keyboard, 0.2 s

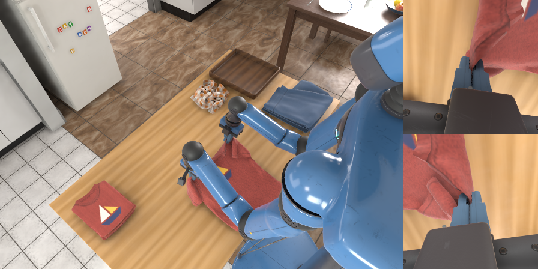R 92 1076 775, -12 99 0, -76 -10 64, 5. L -60 1076 591, -3 99 12, 78 10 -62, 6. Base. Camera 1213, -2 80 60, 100 2 0

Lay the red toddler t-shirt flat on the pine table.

R> a13 f9 w11 l2 x5 L> a13 f9 w11 k2
